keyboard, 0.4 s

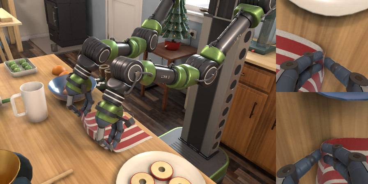R -182 497 702, 0 100 0, 79 0 61, 0, tips 0 -7 146, 12 8 146, -12 8 147. L -59 497 542, 0 100 0, -63 0 -77, 0, tips 0 11 147, 12 -6 148, -12 -6 148. Camera 532, 3 50 87, 100 -6 0

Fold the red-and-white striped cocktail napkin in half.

L> thumb 0 -15 -13 index 0 14 -9 middle 0 13 -8
